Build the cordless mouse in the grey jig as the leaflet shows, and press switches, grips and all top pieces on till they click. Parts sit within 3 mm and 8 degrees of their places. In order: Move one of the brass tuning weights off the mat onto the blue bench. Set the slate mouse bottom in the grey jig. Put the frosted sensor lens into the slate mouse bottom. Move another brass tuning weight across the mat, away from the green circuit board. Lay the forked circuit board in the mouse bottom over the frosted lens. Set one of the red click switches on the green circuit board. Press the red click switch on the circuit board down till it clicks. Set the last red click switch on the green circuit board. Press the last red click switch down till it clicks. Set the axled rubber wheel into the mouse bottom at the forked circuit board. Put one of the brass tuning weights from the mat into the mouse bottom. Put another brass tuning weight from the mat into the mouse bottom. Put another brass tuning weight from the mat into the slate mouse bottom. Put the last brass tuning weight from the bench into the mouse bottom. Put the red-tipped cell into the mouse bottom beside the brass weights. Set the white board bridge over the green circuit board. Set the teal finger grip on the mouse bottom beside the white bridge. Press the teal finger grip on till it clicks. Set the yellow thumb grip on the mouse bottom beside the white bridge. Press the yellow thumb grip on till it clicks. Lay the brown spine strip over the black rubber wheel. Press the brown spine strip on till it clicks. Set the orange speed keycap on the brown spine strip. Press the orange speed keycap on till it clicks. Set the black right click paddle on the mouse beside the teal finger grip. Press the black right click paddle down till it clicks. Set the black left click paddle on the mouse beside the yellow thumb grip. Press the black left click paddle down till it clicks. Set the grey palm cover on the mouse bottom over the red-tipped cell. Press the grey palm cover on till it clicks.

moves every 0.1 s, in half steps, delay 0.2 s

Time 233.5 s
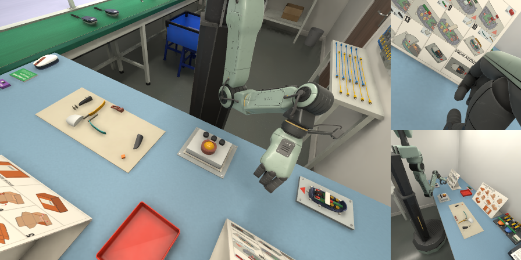C550 R568622314504600501444503417007t522536629i524573631m508552589r487548580e552615404

R385496525502504499500t500501500i500499500m499500500r499500500
R390496526500504500500t500503499i500498499m500500498r500500498
R391498528501504502500t500501500i500501500m500500501r501500501
R393500529501504502500
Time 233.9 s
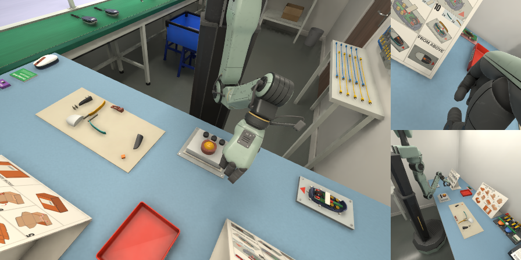C550 R542621319506600503441506419005t522538629i524572630m507552589r486548579e546617410

R398500529501506502500t500500501m500500502
R400500530
R399500533501504502500
R397502534499506503500
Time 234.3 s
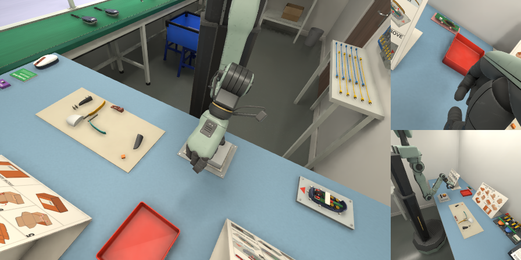C550 R519620325506600503439506421004t522539629i524573630m508552590r487548580e543617414

R396504536
R397504538501504502500
R393504539501506502500
R392506542499506503500
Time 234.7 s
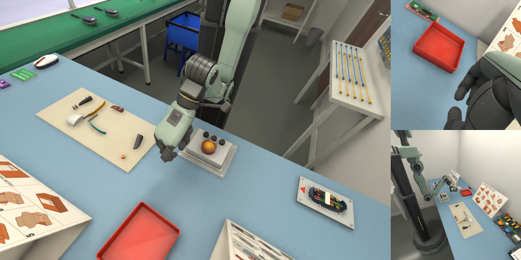C550 R499621332506600503437506423004t522539629i524573630m508552590r487548580e541617415

R393506546
R394506548499504503500
R395510549500506504500
R395512549501506504500
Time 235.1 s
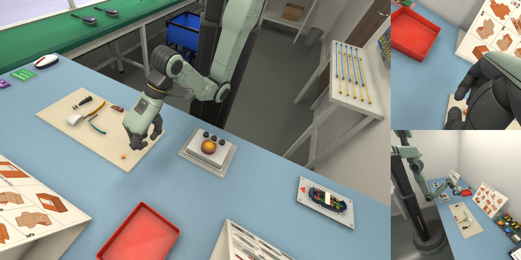C550 R472622342506600502434505425004t522539629i524573630m508552590r487548580e535616413

R395512551501506502500
R398514552500506504500
R400516556500506504500
R402520557500506504500
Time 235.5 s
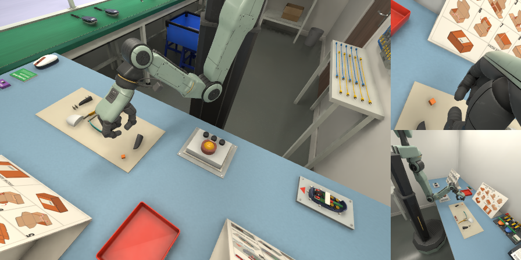C550 R451624352505600501432504427004t522539629i524573630m508552590r487548580e525615411

R402524557500506504500
R404532557500506504500
R410540556500506504500
R426546548500504506500
